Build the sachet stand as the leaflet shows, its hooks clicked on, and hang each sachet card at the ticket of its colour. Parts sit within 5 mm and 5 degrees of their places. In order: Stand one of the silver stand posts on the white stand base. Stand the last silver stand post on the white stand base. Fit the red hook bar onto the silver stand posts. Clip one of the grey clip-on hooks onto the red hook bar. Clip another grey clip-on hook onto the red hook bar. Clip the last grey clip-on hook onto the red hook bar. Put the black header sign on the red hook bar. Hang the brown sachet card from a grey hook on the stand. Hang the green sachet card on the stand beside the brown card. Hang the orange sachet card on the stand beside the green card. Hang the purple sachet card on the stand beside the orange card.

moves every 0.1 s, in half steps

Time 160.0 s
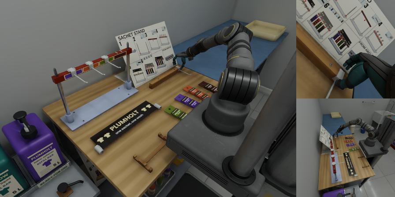C539 R556647523491599508426488566042t513512605i518567606m503565606e592565436

Rt500504500i500495500m500494500
Rt500504500i500495500m500494500
Rt500504500i500494500m500494500
Rt500504500i500494500m500494500
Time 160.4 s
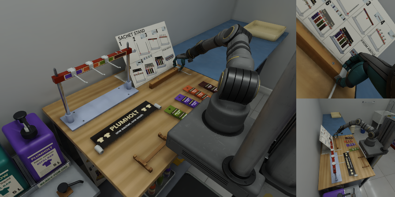C539 R556648523491599508426488566030t513516605i518560606m503558606e592567437

Rt500505500i500494500m500494500
Rt500505500i500494500m500499499
Rt500501500i500498500m500497499
Rt501510498i500493498m501494498
Rt502519495i500488496m501491497
Rt502525492i499484494m501489496
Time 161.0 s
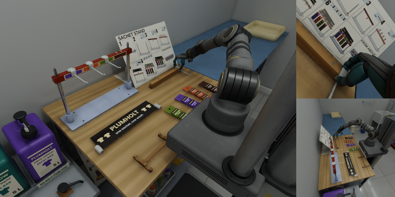C539 R556648523491599508426488566025t513519605i518556606m503557606e592567437

Rt502524492
Rt502525492i499483495m500488496
Rt502524492
hold
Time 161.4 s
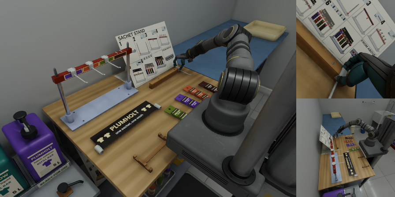C539 R556649523491599508426488566023t513520605i517556606m504556606e592567437

hold
R500472500
R494444498
R468414489
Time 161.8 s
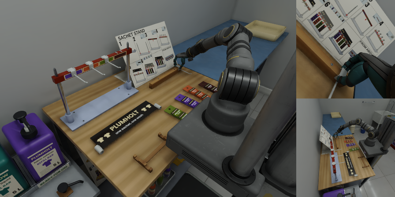C539 R556647523491599508426488566023t513520605i517556606m503556606e592564436

R440400477
R413396466
R399398461
R393400459
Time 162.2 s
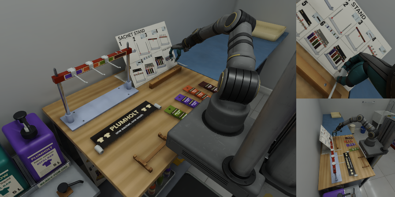C539 R545629519491599509426487566023t513520605i517555606m503555606e588551432

R391400458
R391400458498500499500
R391402458
R391402455
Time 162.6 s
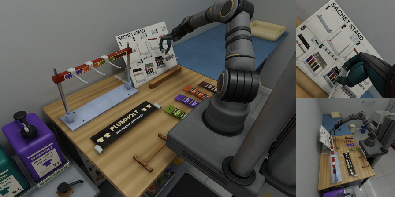C539 R527614512491599508426488566023t513519605i517555606m503555606e578539426

R392404450
R394408444
R394412437
R395416430
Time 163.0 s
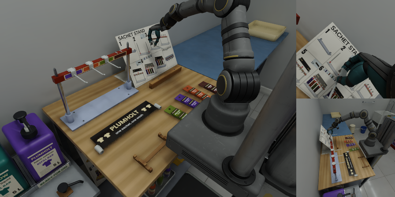C539 R512600505492599508426488566023t513519605i517555606m503555606e568532418

R397420424
R399424415
R401430409
R401434405
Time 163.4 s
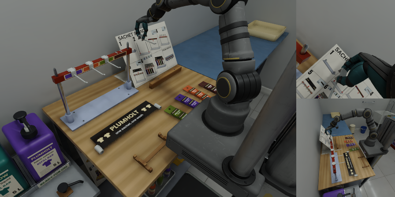C539 R494586491492599508426488566023t513519605i517555606m503555606e561526408

R404438402
R406448396497498500500
R411464392
R428500387498500499500
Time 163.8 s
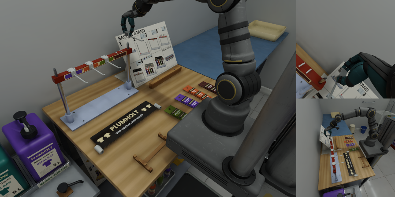C539 R478578474491599507426489566023t513519605i517555606m503555606e557523400

R446536389498500499500
R468556410
R482560438
R491544468
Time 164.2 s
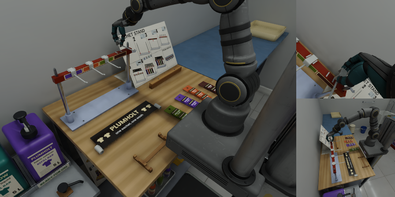C539 R471584459492599507426489566023t513519605i517555606m503555606e556521393

hold
hold
R500502500
hold
hold
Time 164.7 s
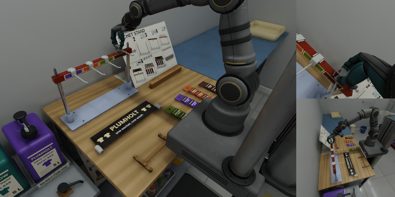C539 R470588457492599507426490566023t513519605i517555606m503555606e555521393

hold
R502500501
R503500502
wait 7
R498504503497500500500
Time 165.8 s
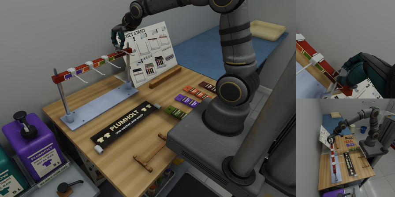C539 R471588457492599507426490566023t513519605i517555606m503555606e555521393

R495508506495498504500
R495512506
R496514505
R499518502
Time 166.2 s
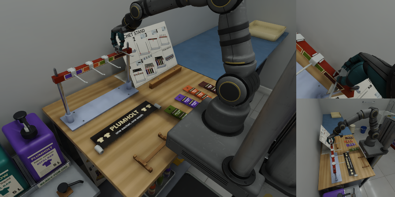C539 R470589458490599505425490566023t513519605i517555606m503555606e555522395

R500520500
hold
hold
R502504501
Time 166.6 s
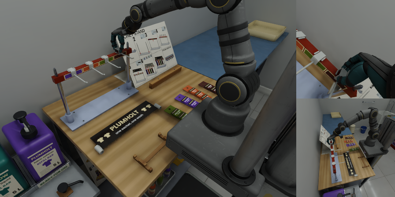C539 R470592458490599504425490566023t513519605i517555606m503555606e554522395

hold
hold
hold
R500512500
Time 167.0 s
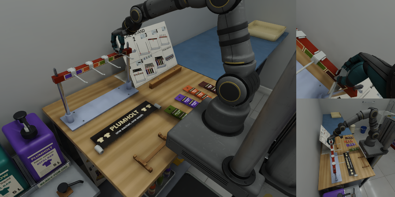C539 R470592458490599504425490566023t513519605i517555606m503555606e554522395

R500524500
R499534502
R500536503
R500530503
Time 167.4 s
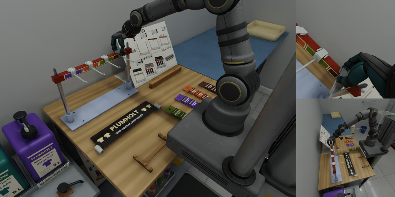C539 R470595458490599505425489566023t513520604i517555606m503555606e553523396

R502530501
R500522503
R500514503
R500506503
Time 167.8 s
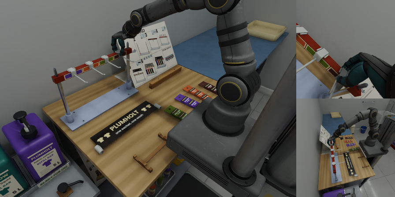C539 R470595458490599505425489566023t513520604i517555606m503555606e553523396

R499500502
R499500502498500499500
hold
R502500501
hold
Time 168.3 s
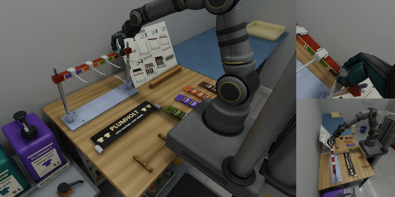C539 R470595458491599504425490566023t513519604i517555606m503555606e553523396

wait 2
Rt501513497i500492497m500495498
Rt500501500i500499500m500499500
Rt500499500i500501500m500501500
Rt500499500i500502500m500502500
Rt500499500i500502500m500502500
Rt500498500i500503500m500503500
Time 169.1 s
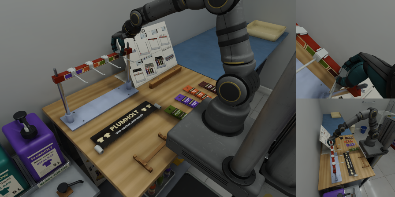C539 R470595458491599504425490566028t513517605i517557606m503557606e553523396

Rt500493500i500509500m500509500
Rt500487499i500513499m500513499
Rt500485499i500511499m500512499
Rt500487499m500507499
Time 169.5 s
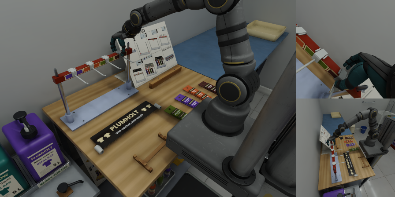C539 R470595458491599504425490566050t513506604i517569605m503569606e553523396

Rt500495500
Rt500502500
Rt500505500
Rt500504500
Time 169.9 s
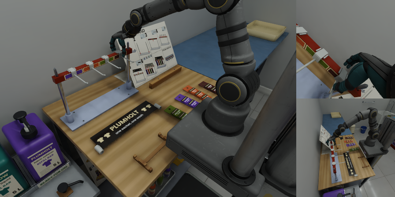C539 R470595458491599504425490566056t513503604i517571605m503572605e553523396

hold
Rt500502500
Rt500502501
hold
R500496500t500499501i500503500m500502500
R504478498t500492500i500508500m500508500
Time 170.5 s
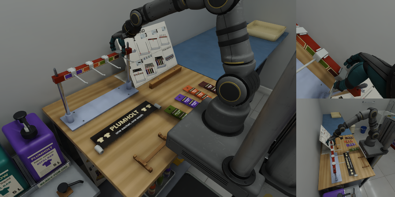C539 R470595458491599504425490566055t513505605i517573605m503573605e553523396

R514456495t500485498i500514500m500513500
R547442485498500499500t500485498m500515500
R581442476498500496500
R610458468496500495500t500496499i500505499
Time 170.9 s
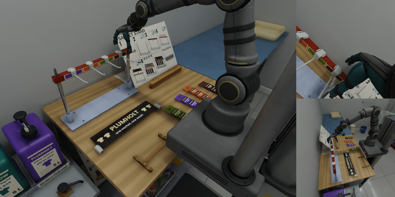C539 R478587455492600504425491566081t513489603i518586605m503589605e559520392

R618480464496500492500
R601528469
R574574476496502495500
R544612486496502495500
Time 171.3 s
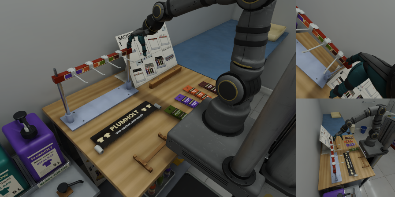C539 R493591450494600502425494566081t512489603i518590604m503589605e568516383

R524630491
R512638494
R508640493500500497500
R503638482
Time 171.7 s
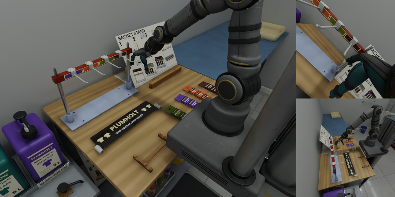C539 R495613449496600501425496566081t512489603i518590604m503589605e564518389

R499634469
R491622446
R483606424498500499500
R475582401500500497500
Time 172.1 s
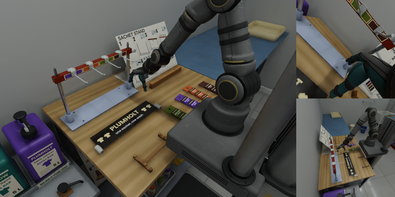C539 R493633440497600501425497566081t512489603i518590604m503589605e556523398

R470560384
R466536373
R464522369e462502448
R465514368e467502447
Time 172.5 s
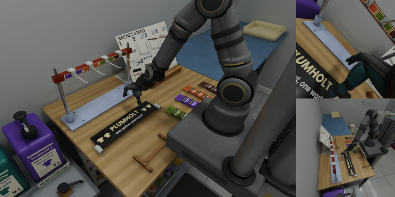C539 R488639420497600501425497566081t512489603i518590604m503589605e547524392

R466512373500500497500
R474518399
R480524430
R491522463
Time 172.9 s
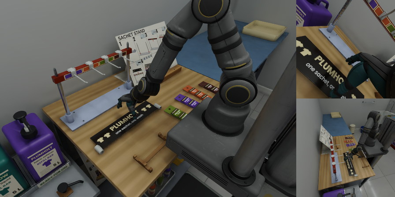C539 R484642404499600502425498566081t512489603i518590604m503589605e542526386

R495514484
hold
hold
hold
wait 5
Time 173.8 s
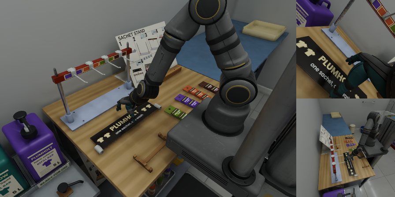C539 R483643403499600501425498566081t512489603i518590604m503589605e540527386

R502526501
R502552501
R502570501
R502568501
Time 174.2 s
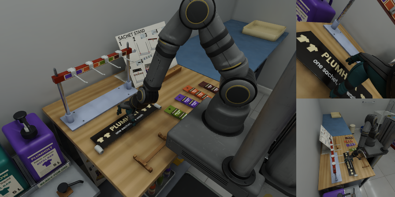C539 R483651403499600501425498566081t512489603i518590604m503589605e535531388

R502548501
R502526501
hold
hold
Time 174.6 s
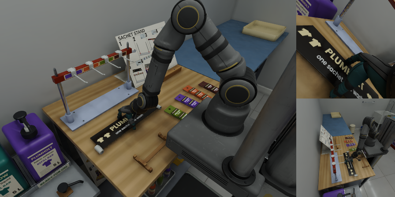C539 R483656403499600501425498566081t512489603i518590604m503589605e531535390

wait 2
Rt500510501i500496501m500495500
Ri500495501
R502502501t500510501i500495501m500494500
Rt500502501i500498501m500499501
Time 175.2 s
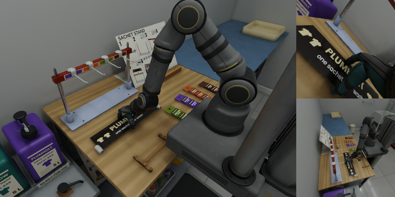C539 R483656403499600501425498566079t513495604i518587604m503586605e531535390

Rt500507501i500495501m500498500
hold
Ri500495501m500499500
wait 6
R499498502
R499494502
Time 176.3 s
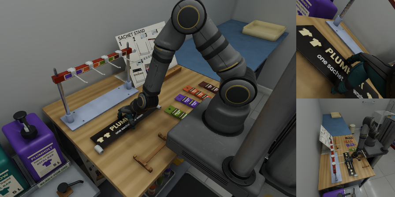C539 R484656403499600501425498566078t513496604i518588604m503587605e531535390

R499486502
R499472502500500503500
R498452499504500505500
R493422492510500510500
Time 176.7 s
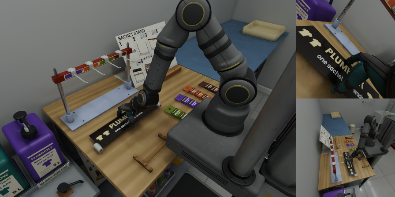C539 R483651402497600502425497566078t513497604i518588604m503587605e533533389

R488392483518500519500
R486370479525502524500
R484362475527502528500
R483360477528500529500
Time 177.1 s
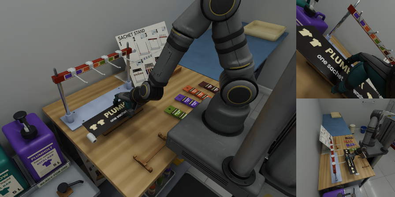C539 R481633400486598513427481565078t513497604i518588604m503587605e545523381

R482360481528500529500
R480360490530500530500
R481362498531500531500
R478364509533500533500
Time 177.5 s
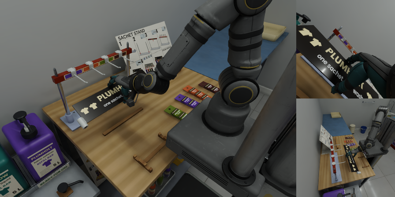C539 R476608398468590531433456559078t513497604i518588604m503587605e559517376

R477366520535500534500
R476370535535502537500
R476376545535502537500
R476386552535502537500
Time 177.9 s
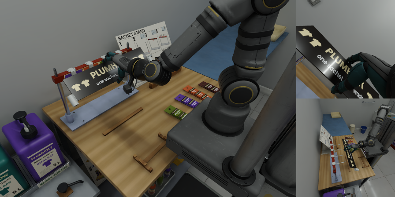C539 R472587404452574547444433549078t513497604i518588604m503587605e568516374

R475394556536500535500
R472408559536500535500
R468424561535500537500
R464444561535500537500
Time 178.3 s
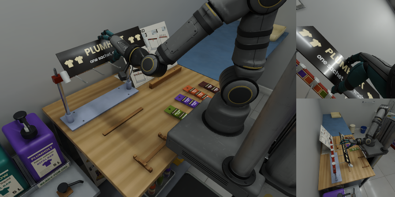C539 R467572413440553560459416534078t513497604i518588604m503587605e567516375

R461462561535500537500
R457478560535500537500
R454492560535500537500
R451504561535500537500
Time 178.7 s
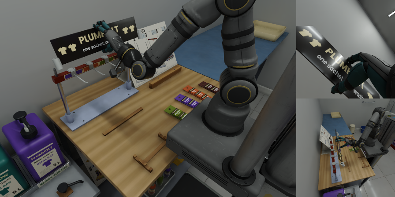C539 R460567423432528568477404517078t513497604i518588604m503587605e553519381

R451512558535500534500
R458522549528498526500
R469526537520498520500
R482522524
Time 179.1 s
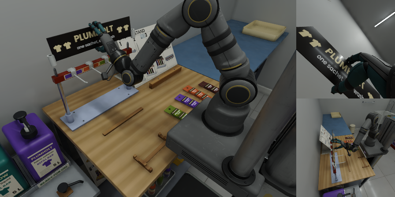C539 R453569430429509570490401503078t513497604i518588604m503587605e537529387

hold
hold
hold
hold
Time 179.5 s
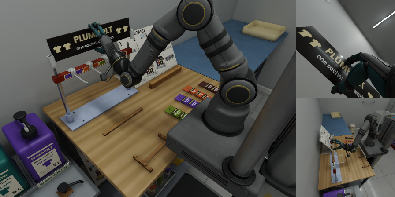C539 R452571431429506570493400501078t513497604i518588604m503587605e534531389

hold
hold
hold
R500502503t499505501i500494502m501497501
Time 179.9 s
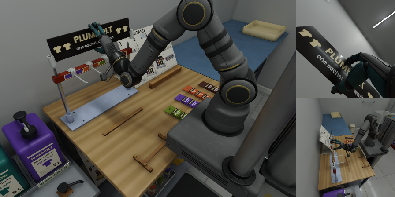C539 R452571431429506570493400501078t513497604i518588604m503587605e534531389

R496506505500500497500
R496510505
R499512504
R500516503
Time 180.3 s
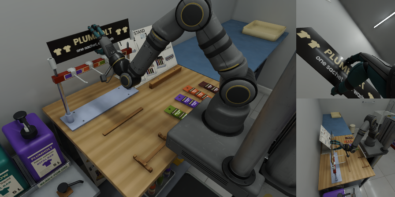C539 R451572432429507570492400501079t512494604i518586605m504586606e534532389

R502518501
R502518501
R502518501t501508501m499499500
hold
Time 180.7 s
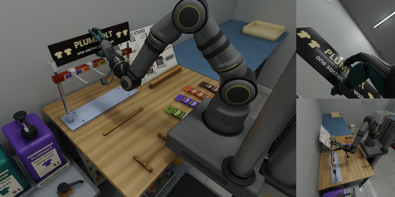C539 R452576432429507570492400501079t512495604i518586605m504586606e532534389

hold
hold
hold
R499500504499498502500
R498498506499496502500
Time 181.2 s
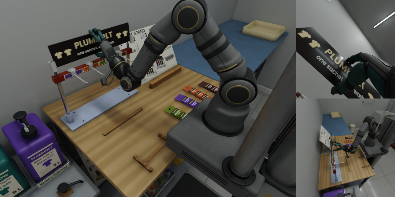C539 R451576432429507570492400501079t513495604i518587605m503586605e531534390

R496498509499494502500
R494498508500492503500
R493498510500492503500
R493498510499492502500
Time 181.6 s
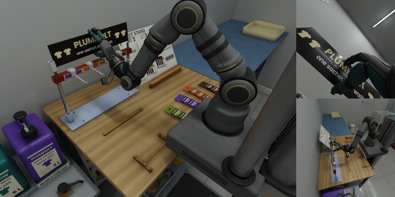C539 R450576433426506567493400501079t513496604i518587605m503586605e531535390

R494498511500492500500
R494498511500492500500
R497500508500494500500
R498502506499496502500
